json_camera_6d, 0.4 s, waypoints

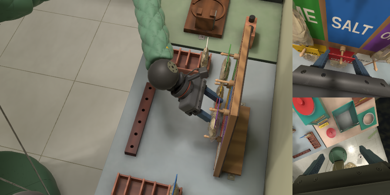R -144 280 689, 0 58 81, -43 74 -52, 110. L 211 40 1279, 78 50 37, -24 79 -56, 69. Base. Camera 1950, -1 -58 -81
{"right": {"position": [-0.144, 0.280, 0.689], "rotation": [0.904, 0.345, -0.251, -0.427, 0.737, -0.525], "gripper": 0.110}, "left": {"position": [0.211, 0.040, 1.279], "rotation": [0.574, -0.344, -0.743, -0.244, 0.795, -0.556], "gripper": 0.069}, "base": [0.000, 0.000, 0.000]}

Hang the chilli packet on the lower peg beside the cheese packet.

{"right": {"position": [-0.144, 0.280, 0.689], "rotation": [0.904, 0.346, -0.251, -0.427, 0.737, -0.524], "gripper": 0.110}, "left": {"position": [0.216, 0.042, 1.279], "rotation": [0.572, -0.345, -0.744, -0.244, 0.795, -0.556], "gripper": 0.068}, "base": [0.000, 0.000, 0.000]}
